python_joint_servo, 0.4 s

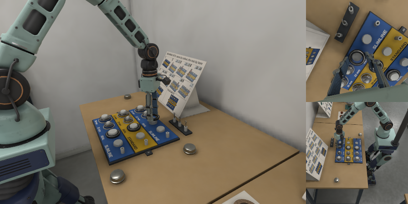R joints -16 35 -7 107 6 39 51, 500 83 48, 0 -1 -100, -71 -70 0, 59. Torso joints 392. Base. Camera 188 -591 435, 39 83 -40, 89 -45 -6
arm.servo_j([-0.274, 0.603, -0.122, 1.866, 0.102, 0.677, 0.886])
arm.gripper.move(0.059)
torso.move(0.392)
base.move(0.000, 0.000, 0.000)

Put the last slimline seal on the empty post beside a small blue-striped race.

arm.servo_j([-0.275, 0.625, -0.119, 1.867, 0.105, 0.656, 0.886])
